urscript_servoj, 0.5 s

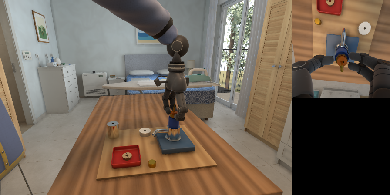R joints 127 3 -122 79 -69 42 64, 838 88 952, 0 0 -100, -15 99 0, 38, tips 0 -31 158, 15 29 160, -15 29 160. Torso joints 449. Base. Camera 699 -468 1197, 5 96 -28, 100 -5 -1
servoj([2.2235, 0.0499, -2.1369, 1.3708, -1.1964, 0.7385, 1.1253])
rq_move(191)
set_thumb([0.000, -0.031, 0.158])
set_index([0.015, 0.029, 0.160])
set_middle([-0.015, 0.029, 0.160])
set_torso([0.449])
set_base([0.000, 0.000, 0.0000])

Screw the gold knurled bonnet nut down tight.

servoj([2.3235, -0.0057, -2.3166, 1.4166, -0.9447, 0.8480, 0.2284])
set_middle([-0.015, 0.030, 0.160])
set_base([0.000, 0.000, -0.0003])
